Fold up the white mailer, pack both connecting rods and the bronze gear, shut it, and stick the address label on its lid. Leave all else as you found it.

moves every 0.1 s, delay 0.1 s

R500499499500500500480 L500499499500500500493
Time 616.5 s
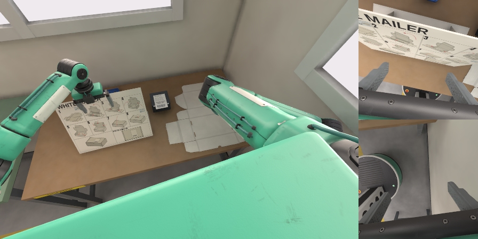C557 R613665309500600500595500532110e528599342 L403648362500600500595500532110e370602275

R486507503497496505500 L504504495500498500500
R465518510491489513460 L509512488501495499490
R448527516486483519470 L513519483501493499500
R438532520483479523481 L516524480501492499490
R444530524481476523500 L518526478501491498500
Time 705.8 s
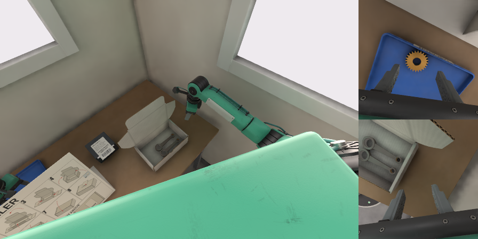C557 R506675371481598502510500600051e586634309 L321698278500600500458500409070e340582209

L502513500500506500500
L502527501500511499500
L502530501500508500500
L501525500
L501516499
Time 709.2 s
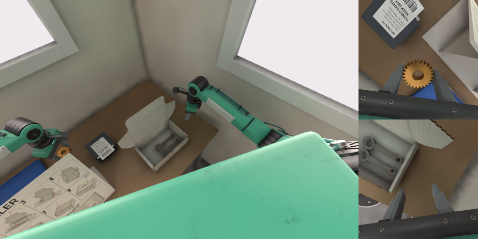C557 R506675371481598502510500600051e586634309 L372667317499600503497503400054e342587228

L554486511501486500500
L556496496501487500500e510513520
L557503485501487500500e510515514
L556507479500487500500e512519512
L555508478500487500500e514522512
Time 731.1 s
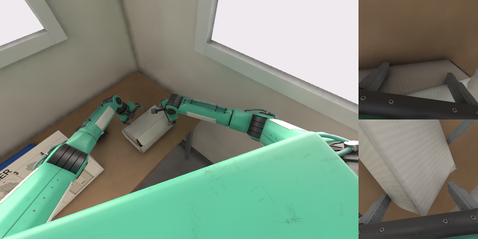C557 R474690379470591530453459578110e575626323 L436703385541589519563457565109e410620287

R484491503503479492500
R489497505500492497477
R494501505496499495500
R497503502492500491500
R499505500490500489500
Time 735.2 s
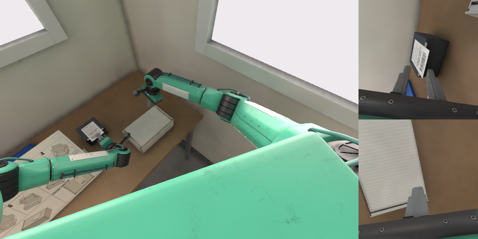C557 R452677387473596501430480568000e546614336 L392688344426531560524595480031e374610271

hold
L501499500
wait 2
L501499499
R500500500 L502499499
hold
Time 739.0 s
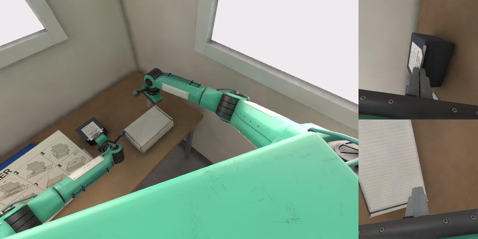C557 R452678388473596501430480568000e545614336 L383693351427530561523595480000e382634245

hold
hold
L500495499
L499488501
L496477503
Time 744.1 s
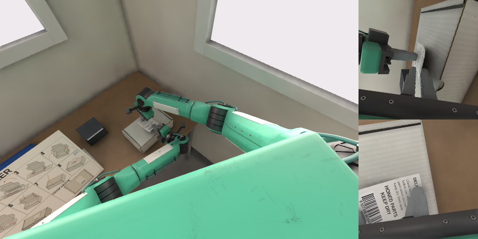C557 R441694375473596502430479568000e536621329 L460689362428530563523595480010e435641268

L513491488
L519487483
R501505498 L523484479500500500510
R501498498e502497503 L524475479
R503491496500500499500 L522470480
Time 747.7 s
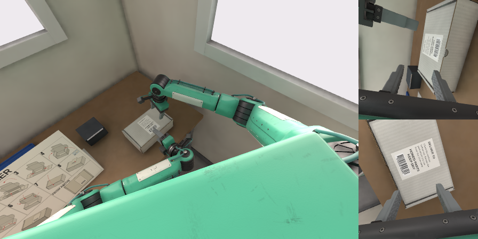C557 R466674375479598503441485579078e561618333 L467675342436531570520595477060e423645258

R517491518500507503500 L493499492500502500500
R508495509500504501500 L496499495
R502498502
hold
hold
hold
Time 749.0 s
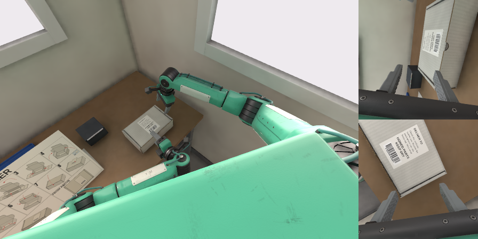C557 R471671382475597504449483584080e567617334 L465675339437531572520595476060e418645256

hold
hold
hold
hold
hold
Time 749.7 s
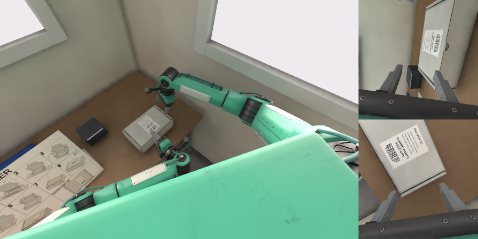C557 R471671382475597504449483584080e567617334 L465675339437531572520595476060e418645256

done
